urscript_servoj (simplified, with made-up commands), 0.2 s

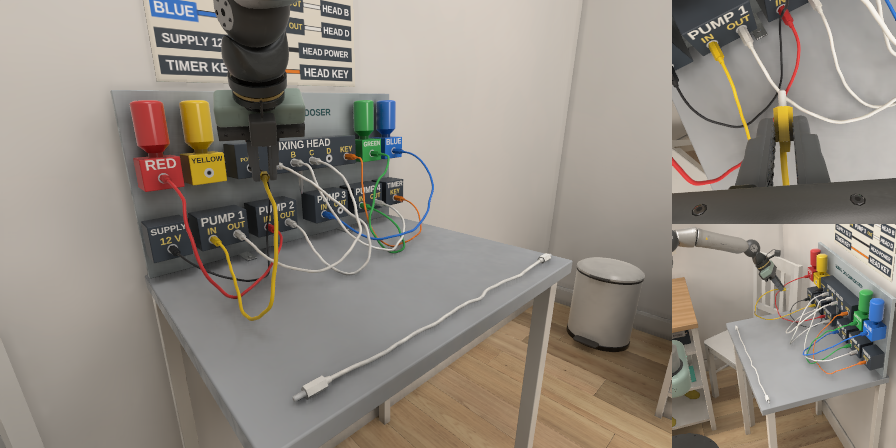R joints -69 37 -63 94 16 41 33, 619 181 217, 50 -22 -84, -40 -92 0, 13. Torso joints 433. Camera 127 422 287, 76 -58 -28, -61 -79 -4
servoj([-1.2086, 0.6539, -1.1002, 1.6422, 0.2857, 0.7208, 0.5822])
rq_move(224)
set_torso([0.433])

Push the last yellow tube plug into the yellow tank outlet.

servoj([-1.0478, 0.6752, -0.9607, 1.5135, 0.3459, 0.7072, 0.3916])
rq_move(254)
